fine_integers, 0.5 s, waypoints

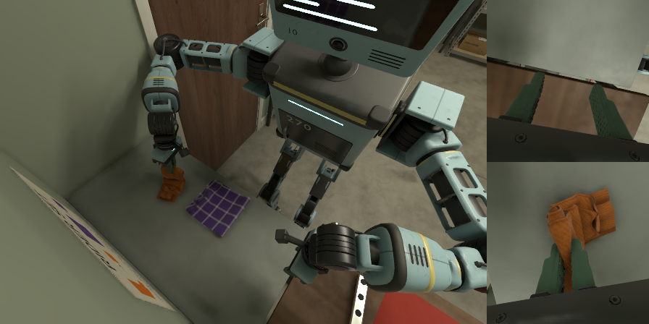R 444 -364 896, 14 3 -99, 96 25 14, 9. L 482 156 968, 0 -20 -98, -100 -1 1, 53. Base. Camera 694 129 1617, -48 -34 -81, -59 81 2
44423,-36432,89573,18656,24136,1686,927,48183,15602,96833,21215,-20996,2118,5328,0,0,0

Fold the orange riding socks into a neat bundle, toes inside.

48960,-35627,85085,18616,24122,1676,491,48177,15603,96778,21212,-20994,2115,5328,-1,2,0
